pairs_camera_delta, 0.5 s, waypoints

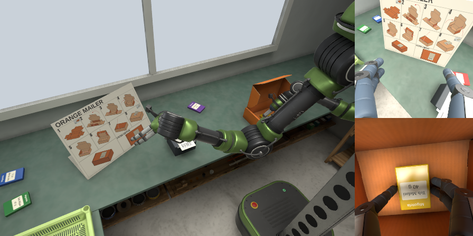R 548 -3 1267, -7 61 79, 91 -28 30, 69, tips 0 -43 145, 12 44 147, -12 42 146. L -132 50 886, -64 30 70, 46 -58 67, 123, tips 0 71 146, 12 -70 147, -12 -69 147. Base. Camera 1685, 0 -73 -68

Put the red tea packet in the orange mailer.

R: position x=+7 y=-30 z=-50 rotation rx=+0.2 ry=-0.1 rz=+0.3 grip=+8 thumb thumb_x=+0 thumb_y=-5 thumb_z=+0 index index_x=+0 index_y=+2 index_z=+0 middle middle_x=+0 middle_y=+5 middle_z=+0 | L: position x=+45 y=-41 z=+139 rotation rx=-7.5 ry=+12.1 rz=-9.8 thumb thumb_x=+0 thumb_y=+0 thumb_z=+0 index index_x=+0 index_y=+0 index_z=+0 middle middle_x=+0 middle_y=+0 middle_z=+0 | base forward=+0 left=+0 turn_left=+0.0
